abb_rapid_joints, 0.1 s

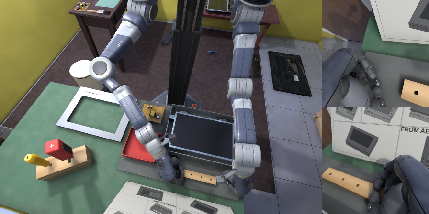R joints 25 65 -100 58 93 -14 36, 644 2 858, -1 70 -71, 100 2 0, 0, tips 17 35 106, 19 54 108, 7 43 68, -10 42 60, -22 40 54. L joints 0 55 -14 41 -3 -81 45, 662 187 852, -22 -16 -96, -78 -57 28, 8, tips 18 -31 107, 18 -63 108, 6 -44 74, -10 -40 66, -22 -39 60. Torso joints 600. Base. Camera 760 -86 1576, -52 -3 -86, -8 100 1
T_ROB_R: MoveAbsJ [25.0,65.3,-100.4,57.6,93.2,-14.4,35.9], vmax, fine, tool0;
T_ROB_R: g_MoveTo 0.0;
T_ROB_R: Set_thumb [17.5,35.2,106.0];
T_ROB_R: Set_index [18.8,54.1,107.9];
T_ROB_R: Set_middle [6.6,43.5,67.8];
T_ROB_R: Set_ring [-10.0,41.7,59.9];
T_ROB_R: Set_little [-21.6,40.3,54.4];
T_ROB_L: MoveAbsJ [0.5,55.1,-13.8,41.4,-3.5,-80.6,45.4], vmax, fine, tool0;
T_ROB_L: g_MoveTo 7.9;
T_ROB_L: Set_thumb [17.7,-30.6,106.6];
T_ROB_L: Set_index [17.6,-63.4,108.1];
T_ROB_L: Set_middle [6.0,-43.5,74.0];
T_ROB_L: Set_ring [-9.6,-40.3,66.1];
T_ROB_L: Set_little [-21.7,-39.2,59.8];
Set_torso [600.0];
Set_base [0.0,0.0,0.0];

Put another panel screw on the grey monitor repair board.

T_ROB_R: MoveAbsJ [25.2,65.1,-100.1,57.6,93.4,-14.6,35.4], vmax, fine, tool0;
T_ROB_R: Set_thumb [17.6,38.0,104.7];
T_ROB_R: Set_index [19.2,51.7,106.7];
T_ROB_R: Set_middle [6.5,43.7,67.4];
T_ROB_R: Set_ring [-10.1,41.7,59.9];
T_ROB_R: Set_little [-21.2,40.3,54.5];
T_ROB_L: Set_thumb [17.8,-30.7,106.9];
T_ROB_L: Set_index [17.5,-63.3,108.1];
T_ROB_L: Set_middle [5.8,-43.9,73.8];
T_ROB_L: Set_ring [-10.4,-39.6,66.2];
T_ROB_L: Set_little [-21.5,-39.0,59.1];
Set_base [0.1,-0.2,0.0];
